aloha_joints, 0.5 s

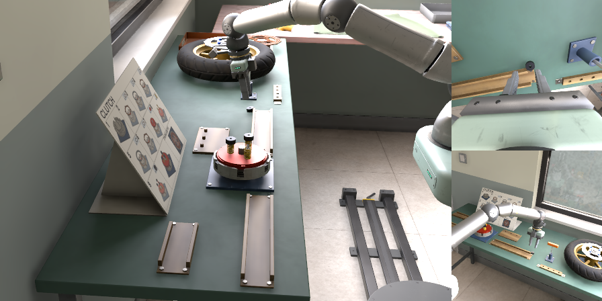R joints 18 64 -24 50 16 79 -27, 617 -323 66, -20 0 -98, -14 -99 2, 35. Torso joints 487. Base. Camera 586 1380 700, 5 -90 -44, -100 -6 2
[0.310, 1.109, -0.421, 0.876, 0.280, 1.386, -0.477, 0.32, 0.487, 0.000, 0.000, 0.000]

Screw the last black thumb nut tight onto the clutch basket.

[0.324, 1.124, -0.413, 0.869, 0.275, 1.371, -0.520, 0.32, 0.487, 0.000, 0.000, 0.000]
